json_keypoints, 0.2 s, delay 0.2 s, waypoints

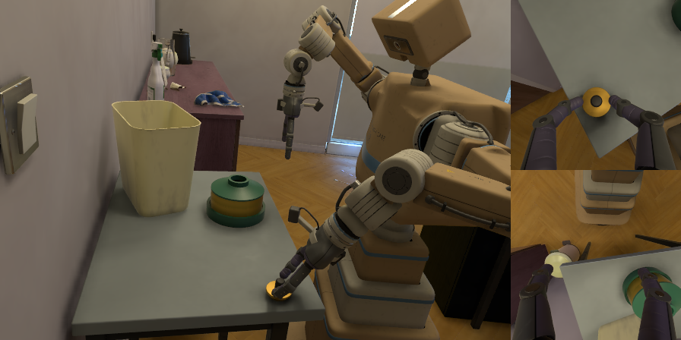R 341 -60 141, 0 0 -100, 0 100 0, 126, tips 0 -74 146, 0 74 147. L 366 419 34, 50 -16 -85, -30 -95 0, 38, tips 0 28 146, 0 -27 146. Base. Camera 459 1015 503, -3 -92 -38, -99 -1 10
{"right": {"points": [341.2, -59.7, 261.1, 340.9, -133.1, 141.3, 340.9, 13.0, 140.9], "thumb": [0.0, -74.4, 146.1], "index": [0.0, 73.6, 146.7]}, "left": {"points": [305.4, 439.0, 135.5, 357.1, 391.7, 33.8, 374.7, 447.1, 33.6], "thumb": [0.0, 27.7, 145.7], "index": [0.0, -27.0, 146.3]}, "base": [0.0, 0.0, 0.000]}

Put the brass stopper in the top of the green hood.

{"right": {"points": [341.0, -59.6, 261.1, 340.8, -132.9, 141.2, 340.8, 13.2, 141.0]}, "left": {"points": [305.5, 439.3, 135.9, 358.0, 395.1, 34.2, 374.0, 443.7, 34.3], "thumb": [0.0, 23.4, 146.3], "index": [0.0, -22.4, 146.7]}, "base": [0.0, -0.2, -0.001]}
